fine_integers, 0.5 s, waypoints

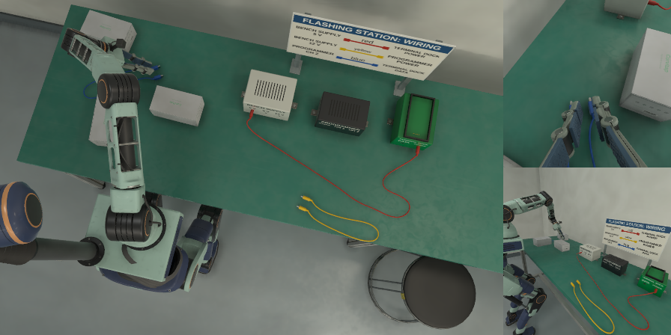R 589 167 832, 19 -59 -78, -84 -52 19, 19. Base. Camera 8 -356 2317, 20 5 -98, 22 -98 0
58851,16738,83168,23026,-11893,6414,1873,0,0,0

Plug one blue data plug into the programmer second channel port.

59186,16405,81562,22530,-11028,5502,1874,-6,-13,0
